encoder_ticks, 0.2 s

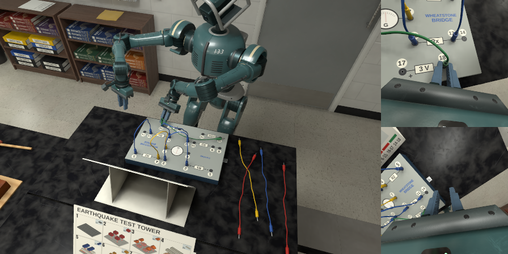R joints 84 51 -79 101 -100 92 53, 499 -247 992, 15 -1 -99, -8 -100 0, 26. L joints 92 -13 -120 103 -130 81 -51, 375 -98 864, 62 -1 -79, 0 -100 1, 12. Torso joints 406. Base. Camera 1106 581 1883, -56 -38 -73, -58 81 2
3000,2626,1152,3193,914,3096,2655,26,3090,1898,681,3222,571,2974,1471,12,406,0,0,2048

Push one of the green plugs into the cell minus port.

2988,2626,1146,3192,905,3082,2654,26,3044,1902,667,3197,535,2968,1465,0,416,0,0,2048
